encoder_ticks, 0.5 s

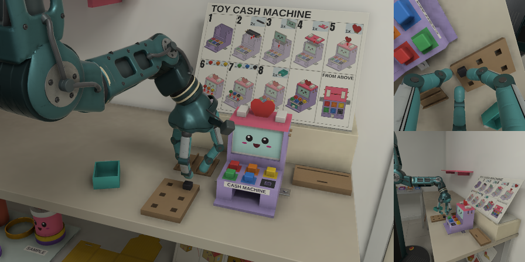R joints -32 -3 94 -33 -68 -122, 386 124 65, 0 0 -100, -94 33 0, 28, tips 0 -22 153, 19 11 152, -19 11 153. Torso joints 811. Base. Camera 31 -450 456, 49 77 -42, 85 -52 3
1687,2016,3122,1672,1279,654,28,0,-22,153,19,11,152,-19,11,153,811,0,0,2048

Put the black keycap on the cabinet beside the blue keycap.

1668,2015,3091,1660,1296,692,28,0,-22,153,20,11,152,-19,11,153,811,0,0,2048
